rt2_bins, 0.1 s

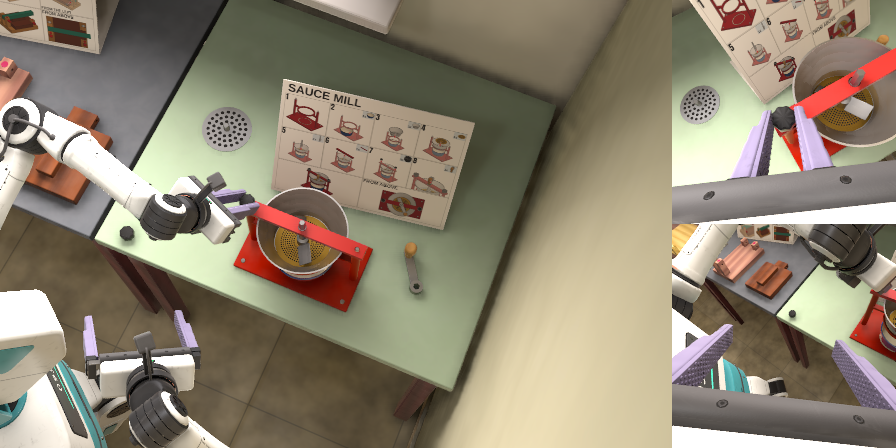R 306 -5 395, 7 74 -67, 89 -35 -30, 128. L 578 162 215, 59 15 -79, 24 -97 0, 27. Base. Camera 400 -413 1651, 20 29 -94, 86 -51 2

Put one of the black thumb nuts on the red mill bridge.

0 128 128 128 128 128 128 0 128 128 127 128 128 128 255 128 128 128
